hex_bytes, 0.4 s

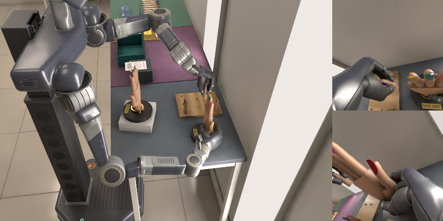R 179 967 927, -15 12 98, 99 -1 15, 28, tips 15 26 124, 24 69 125, 6 69 125, -10 43 56, -22 41 51. L 166 855 1020, 3 99 -10, -87 -2 -49, 4, tips 15 -36 124, 23 -54 125, 5 -56 125, -10 -42 56, -22 -42 51. Base. Camera 1046, 0 69 73, 100 0 0

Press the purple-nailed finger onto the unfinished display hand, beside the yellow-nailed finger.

7FF7FE7F7800800800DD28008008008008008008008008008008008008008008009EA8E273181F813803FFF8008008008008008008008008007F57DF7EF800800800800800800
